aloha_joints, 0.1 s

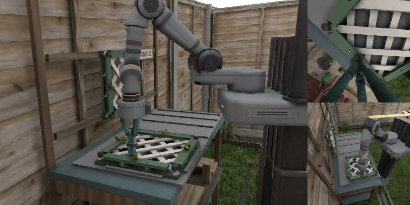R joints -2 -17 40 131 -1 10 -149, 484 102 78, 0 1 -100, -26 -97 -1, 2. Torso joints 865. Base. Camera 298 1010 476, 11 -97 -22, -99 -11 -1
[-0.038, -0.301, 0.701, 2.290, -0.017, 0.167, -2.609, 0.01, 0.865, 0.000, 0.000, 0.000]

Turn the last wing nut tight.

[-0.062, -0.310, 0.681, 2.387, -0.058, 0.087, -2.505, 0.00, 0.865, 0.000, 0.000, 0.000]
